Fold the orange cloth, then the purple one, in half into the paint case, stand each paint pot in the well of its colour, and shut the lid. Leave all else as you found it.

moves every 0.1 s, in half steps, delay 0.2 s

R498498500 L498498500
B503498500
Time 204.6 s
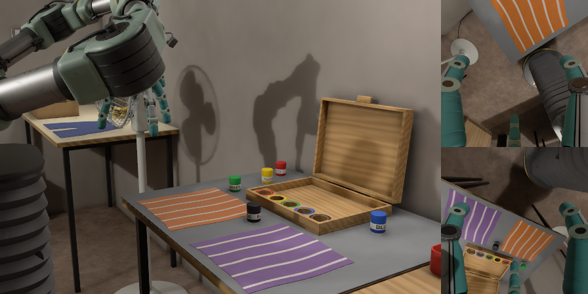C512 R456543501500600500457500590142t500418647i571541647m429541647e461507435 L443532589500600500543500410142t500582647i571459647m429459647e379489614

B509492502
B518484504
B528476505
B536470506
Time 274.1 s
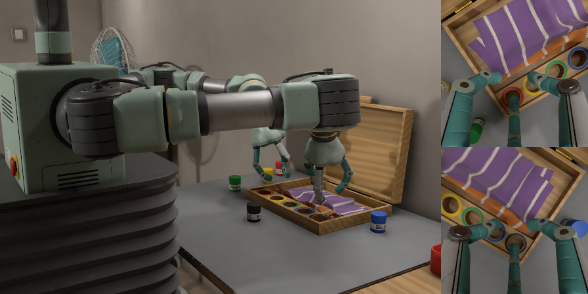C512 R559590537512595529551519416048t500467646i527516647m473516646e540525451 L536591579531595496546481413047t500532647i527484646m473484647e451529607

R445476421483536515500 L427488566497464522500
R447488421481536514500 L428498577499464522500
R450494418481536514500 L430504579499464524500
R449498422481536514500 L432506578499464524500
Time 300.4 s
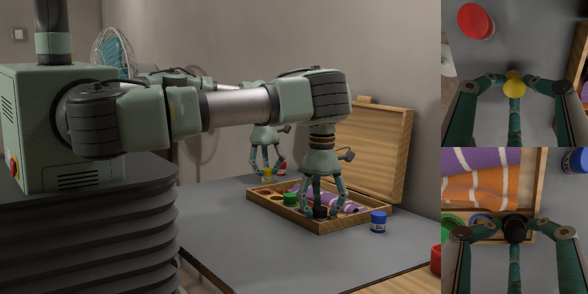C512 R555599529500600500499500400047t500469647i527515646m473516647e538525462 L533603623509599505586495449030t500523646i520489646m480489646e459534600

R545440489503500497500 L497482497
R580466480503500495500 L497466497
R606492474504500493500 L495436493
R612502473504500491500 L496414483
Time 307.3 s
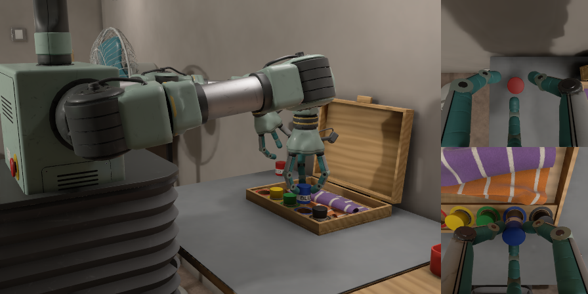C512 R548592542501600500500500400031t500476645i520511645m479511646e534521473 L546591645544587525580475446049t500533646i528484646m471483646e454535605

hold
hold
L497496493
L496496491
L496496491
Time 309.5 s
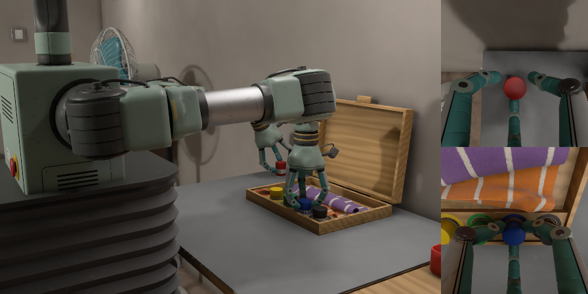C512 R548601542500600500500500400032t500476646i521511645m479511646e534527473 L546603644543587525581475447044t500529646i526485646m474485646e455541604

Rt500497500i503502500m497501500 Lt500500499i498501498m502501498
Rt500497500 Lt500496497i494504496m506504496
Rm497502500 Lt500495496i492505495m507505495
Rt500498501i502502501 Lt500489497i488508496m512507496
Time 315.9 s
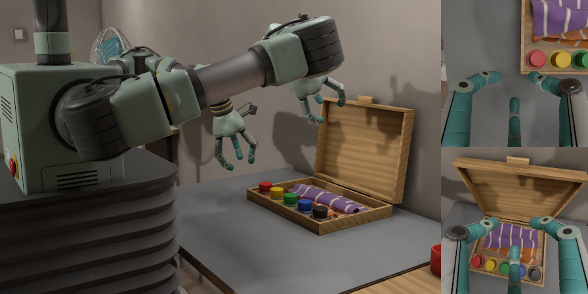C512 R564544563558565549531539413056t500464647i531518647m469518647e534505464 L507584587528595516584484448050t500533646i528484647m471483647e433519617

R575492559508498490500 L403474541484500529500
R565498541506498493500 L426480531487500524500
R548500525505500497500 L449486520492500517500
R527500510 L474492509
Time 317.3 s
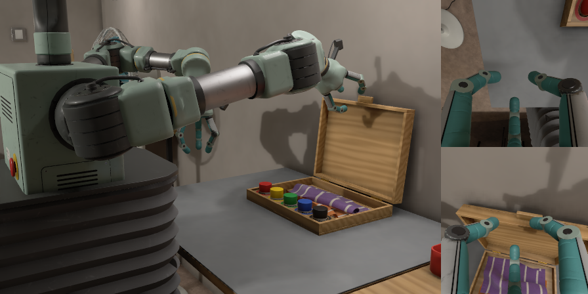C512 R583540583564553556538542418056t500464647i531518647m469518647e529514481 L480578598500600500586500449050t500533646i528484647m471483647e414515622

R499496496
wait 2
R510498502
R523498509
R537502520
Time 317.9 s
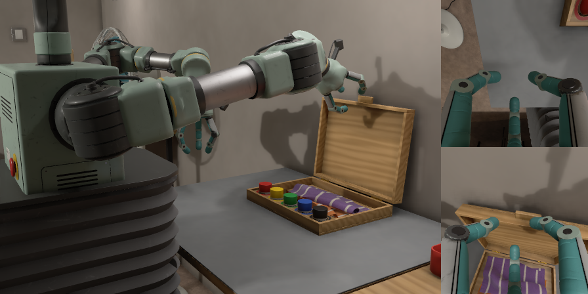C512 R583540583564553556538542418056t500464647i531518647m469518647e530514480 L480578598500600500586500449050t500533646i528484647m471483647e414515622

R542504523500500502500 L500498498
R532514515497500503500
R510518502494500507500
R481512484489500512500
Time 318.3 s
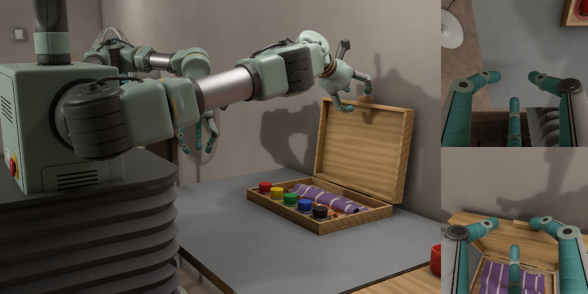C512 R589541586563553556537542418056t500464647i531518647m469518647e526516487 L480578598500600500586500449050t500533646i528484647m471483647e414515622

R457498472486500516500
R444490464484500519500i498502500
R440488465481500521500
R442488465481500522500i498501500
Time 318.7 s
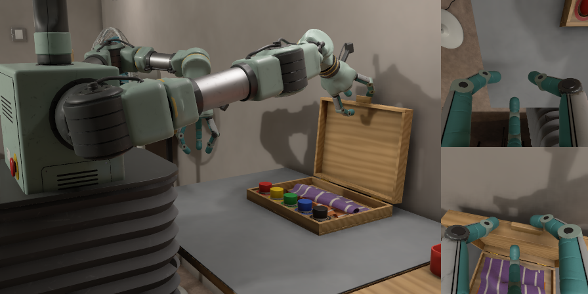C512 R586543584559562552534539415057t500464647i533517647m469518647e525514488 L480578598500600500586500449050t500533646i528484647m471483647e414515622

R442492465481500522500
R442494465481500522500i499500500
R440498463481500521500
R437502462484500519500
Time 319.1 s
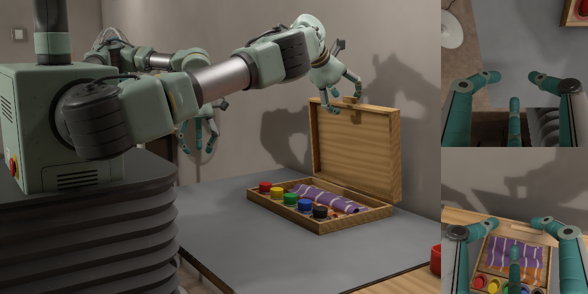C512 R576542578549575544529533410056t500464647i531518647m469518647e525507485 L480578598500600500586500449050t500533646i528484647m471483647e414515622

R434510457486498516500
R430524454494490507500
R429538450502482498500
R431550450510474492500
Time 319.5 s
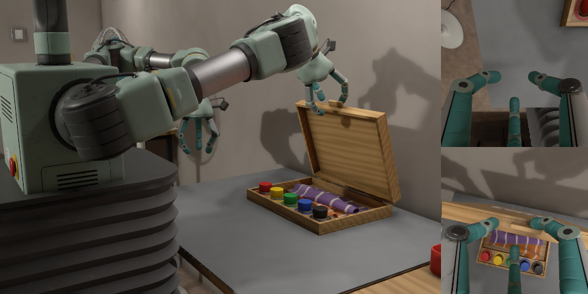C512 R566543573541583537527528408056t500464647i531518647m469518647e526503482 L480578598500600500586500449050t500533646i528484647m471483647e414515622

R435554451512468490500
R437556458514464491500
R443556461514462491500
R448558466514462493500
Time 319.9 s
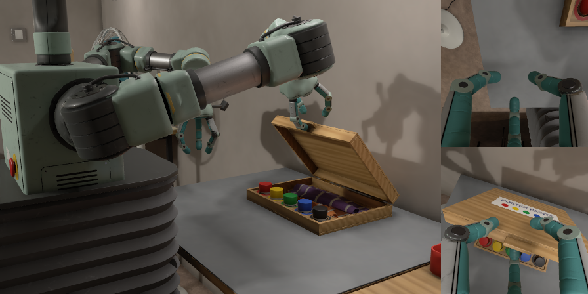C512 R552553563538580547543530415056t500464647i531518647m468518647e535509463 L480578598500600500586500449050t500533646i528484647m471483647e414515622

R454560468514462493500m501500499
R457560470513462495500
R461562471513462495500m501499499
R466562476513462497500
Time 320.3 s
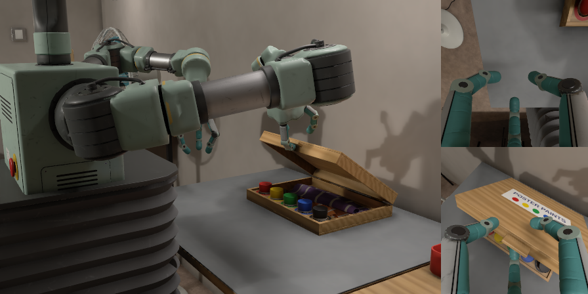C512 R542564558528573562564534431056t500464647i531518647m468518647e539521451 L480578598500600500586500449050t500533646i528484647m471483647e414515622

R470562479511464496500
R473564484511466498500
R475568484508470500500m502500500
R480560488506476501500
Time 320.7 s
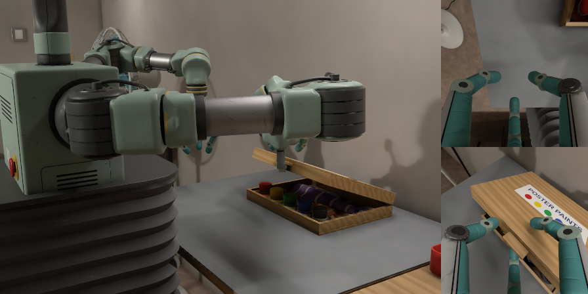C512 R536576554514567573579537450056t500464647i531518647m468518646e541533442 L480578598500600500586500449050t500533646i528484647m471483647e414515622

R486548491504484499500
R489534494502492500500
R491528494500496500500
R493524494
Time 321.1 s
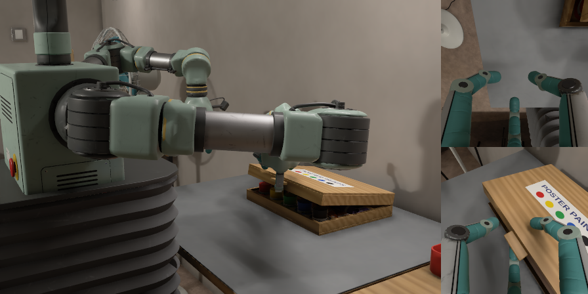C512 R532587553504564577585538463056t500464647i531519647m468518647e540541438 L480578598500600500586500449050t500533646i528484647m471483647e414515622

R497524497
R497522497m502500500
R498516498
R498512498
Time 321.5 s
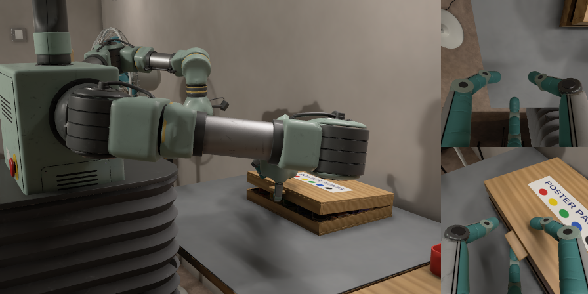C512 R531592552503564576585539464056t500464647i531519647m469518647e540544438 L480578598500600500586500449050t500533646i528484647m471483647e414515622

R498508498
R498506500m502499499
R498504500
R498506498
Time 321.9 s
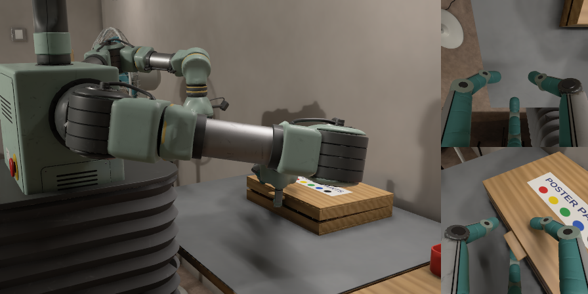C512 R531595552503564576585539464056t500464647i531519647m469519647e540546438 L480578598500600500586500449050t500533646i528484647m471483647e414515622

R498506498
R498506498
R497504497
R492502488m501499500
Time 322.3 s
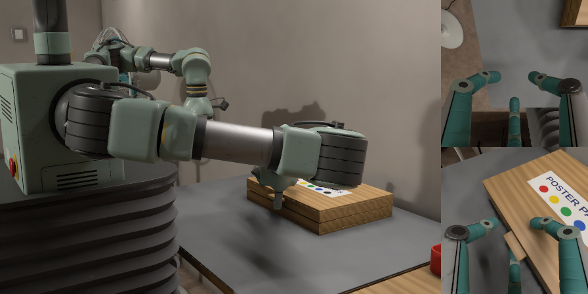C512 R531596552503564576585539464056t500464647i531519647m469518646e540547438 L480578598500600500586500449050t500533646i528484647m471483647e414515622

R489502475m499500501
R481500455
R474496439e496496450
R475472427496504499500
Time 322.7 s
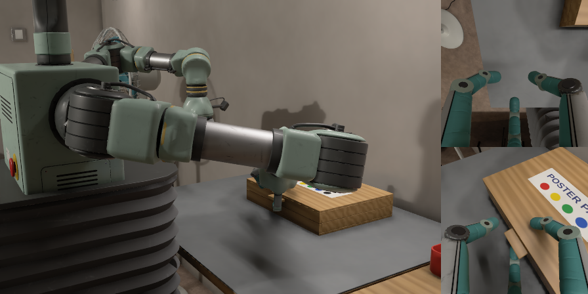C512 R530597550503564576585538464055t500464647i531519647m470518647e539548435 L480578598500600500586500449050t500533646i528484647m471483647e414515622

R479442424489510502500
R486418430483512503500
R491410437481512502500
R494424452484510501500
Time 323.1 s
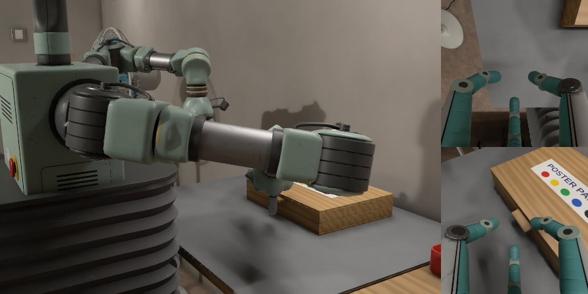C512 R527593538505566575584538461056t500464647i531519647m469518647e539544426 L480578598500600500586500449050t500533646i528484647m471483647e414515622

R495444466487508501500
R498470481
hold
hold
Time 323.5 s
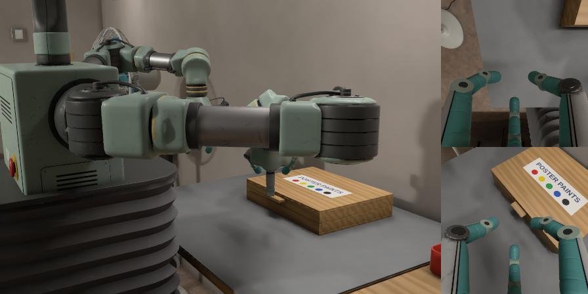C512 R526579528509574567580534451056t500464647i531519647m469518647e539530421 L480578598500600500586500449050t500533646i528484647m471483647e414515622

hold
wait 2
R498496502
hold
hold
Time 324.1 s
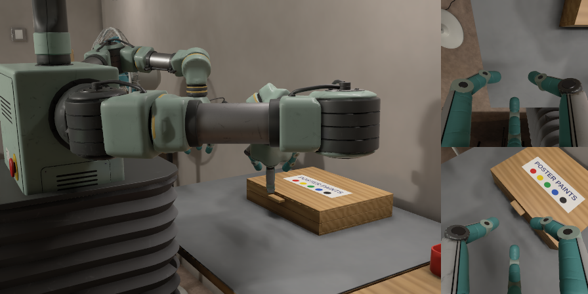C512 R526578528509574566580534451056t500464647i531519647m469518647e539530421 L480578598500600500586500449050t500533646i528484647m471483647e414515622

R498498500
hold
hold
hold
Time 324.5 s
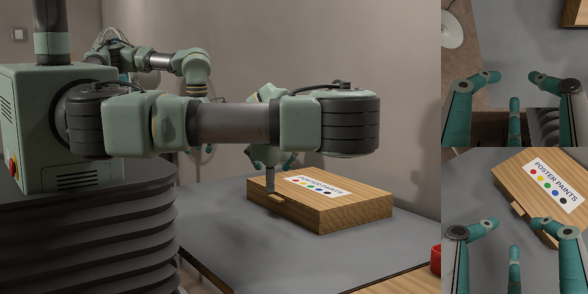C512 R526578528509574566580534451056t500464647i531519647m469518647e539530422 L480578598500600500586500449050t500533646i528484647m471483647e414515622

hold
hold
hold
hold
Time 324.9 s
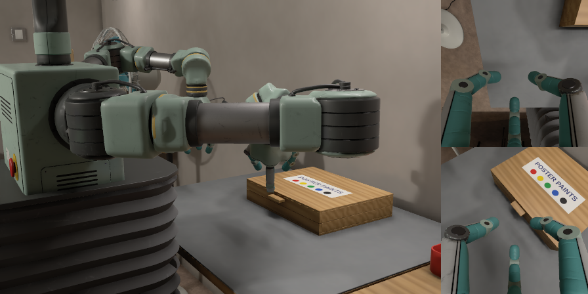C512 R526578528509574566580534451056t500464647i531519647m469518647e539530422 L480578598500600500586500449050t500533646i528484647m471483647e414515622

done
